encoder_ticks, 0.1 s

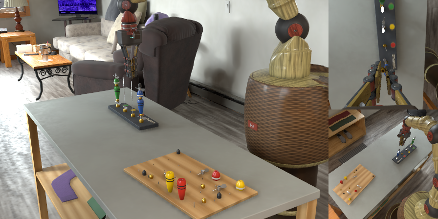R joints 28 24 24 78 0 54 58, 604 -298 227, -1 1 -100, -100 -6 1, 9. Torso joints 287. Base. Camera 1149 1339 628, -37 -88 -31, -92 39 -3
2363,2325,2319,2941,2054,2659,2713,9,287,0,0,2048

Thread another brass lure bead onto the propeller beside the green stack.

2408,2367,2300,2890,2049,2684,2620,0,287,0,0,2048
